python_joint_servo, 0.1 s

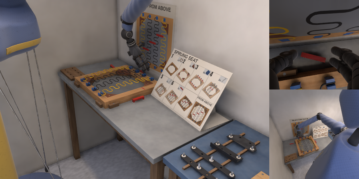R joints 82 32 -116 87 -63 -29 -91, 856 -281 54, 30 -27 -91, -54 -84 7, 80, tips 0 -52 177, 15 51 178, -15 51 178. Torso joints 887. Base. Camera -541 -1128 696, 75 49 -45, 55 -84 0
arm.servo_j([1.436, 0.552, -2.023, 1.522, -1.102, -0.511, -1.594])
arm.gripper.move(0.080)
arm.move_thumb(0.000, -0.052, 0.177)
arm.move_index(0.015, 0.051, 0.178)
arm.move_middle(-0.015, 0.051, 0.178)
torso.move(0.887)
base.move(0.000, 0.000, 0.000)

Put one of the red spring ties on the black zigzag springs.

arm.servo_j([1.421, 0.546, -2.027, 1.507, -1.084, -0.517, -1.604])
arm.gripper.move(0.081)
